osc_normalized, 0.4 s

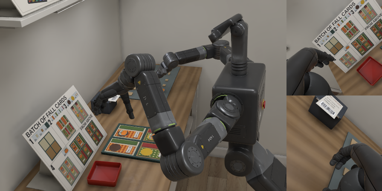R 521 -266 881, -2 0 -100, 99 17 -2, 47, tips 15 16 124, 24 78 125, 6 78 125, -10 40 66, -22 39 60. L 360 423 1167, 0 0 -100, -100 0 0, 96, tips 15 12 123, 21 -106 124, 4 -106 125, -13 -107 122, -28 -104 102. Base. Camera -127 1231 1725, 38 -80 -47, -91 -41 -3

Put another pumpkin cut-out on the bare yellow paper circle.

[0.031, -0.596, -0.015, 0.004, -0.025, -0.010, 0.00, 0.000, 0.000, 0.000, 0.000, 0.000, 0.000, 0.000, 0.000, 0.000, 0.000, 0.000, 0.000, 0.000, 0.000, 0.000, 0.000, -0.003, 0.001, 0.000, 0.000, 0.000, -1.00, 0.000, 0.000, 0.000, 0.000, 0.000, 0.000, 0.000, 0.000, 0.000, 0.000, 0.000, 0.000, 0.000, 0.000, 0.000, 0.000, 0.000, 0.000]
